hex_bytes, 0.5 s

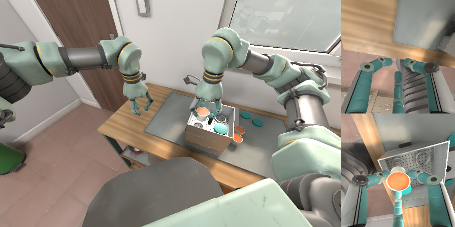R 134 341 331, 1 100 0, 92 -1 39, 47, tips 0 -31 146, 27 16 146, -29 17 146. L -137 366 371, 0 100 -1, 95 0 30, 31, tips 0 23 146, 21 -12 147, -20 -12 146. Base. Camera 1299, 0 73 69, 100 0 0

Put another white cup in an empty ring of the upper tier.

8137EEABF81D809802C48800800800800800800800800800800800800800800800C89800800800800800800800800800800800800
